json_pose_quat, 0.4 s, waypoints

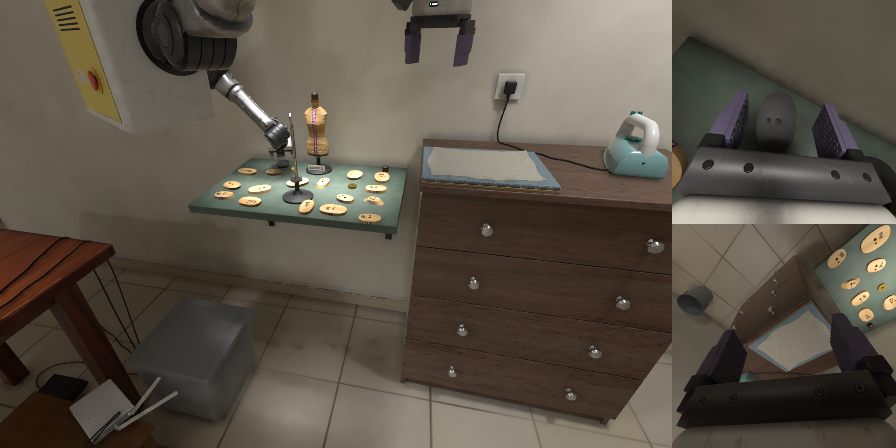R 395 -480 1281, 0 0 -100, 0 100 0, 94. L 563 294 889, 51 62 -59, 77 -64 0, 72. Base. Camera -254 -844 1340, 60 61 -51, 70 -72 -3
{"right": {"position": [0.395, -0.480, 1.281], "rotation": [0.000, 0.000, 1.000, 0.000], "gripper": 0.094}, "left": {"position": [0.563, 0.294, 0.889], "rotation": [0.193, -0.807, -0.381, -0.409], "gripper": 0.072}, "base": [0.000, 0.000, 0.000]}

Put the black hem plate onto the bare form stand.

{"left": {"position": [0.563, 0.299, 0.844], "rotation": [0.195, -0.805, -0.384, -0.408], "gripper": 0.067}}
